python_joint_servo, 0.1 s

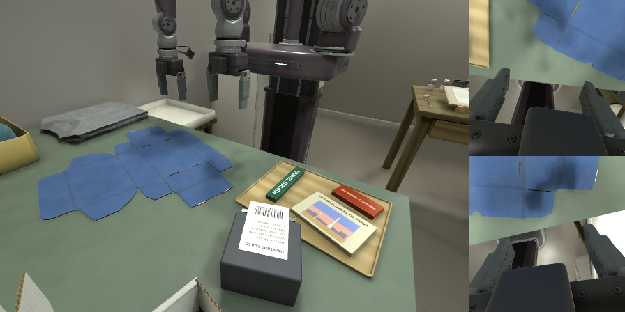R joints 20 10 47 113 0 11 -20, 306 -280 150, 0 0 -100, 0 -100 0, 94. L joints -31 23 23 111 0 24 31, 351 11 195, 0 0 -100, 0 -100 0, 94. Torso joints 775. Base. Camera 834 386 379, -70 -50 -52, -59 80 2
right.servo_j([0.349, 0.168, 0.813, 1.977, 0.001, 0.185, -0.350])
right.gripper.move(0.094)
left.servo_j([-0.547, 0.394, 0.394, 1.937, 0.001, 0.415, 0.546])
left.gripper.move(0.094)
torso.move(0.775)
base.move(0.000, 0.000, 0.000)

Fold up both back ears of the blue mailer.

right.servo_j([0.348, 0.166, 0.813, 1.979, 0.001, 0.184, -0.349])
left.servo_j([-0.546, 0.392, 0.395, 1.940, 0.001, 0.413, 0.545])
base.move(0.001, 0.009, -0.071)
